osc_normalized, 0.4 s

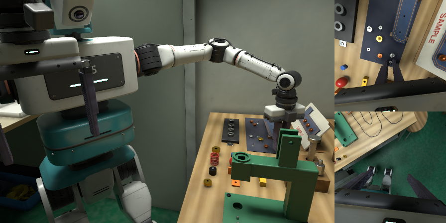R 349 -132 306, 0 0 -100, 0 -100 0, 128. L 375 597 22, 0 0 -100, 46 89 0, 16. Base. Camera 745 -165 485, -77 53 -37, 58 81 -5

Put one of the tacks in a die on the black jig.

[0.000, 0.000, 0.000, 0.000, 0.000, 0.000, -1.00, 0.001, -0.001, -0.011, 0.000, 0.000, 0.000, 1.00, 0.000, 0.000, 0.000]
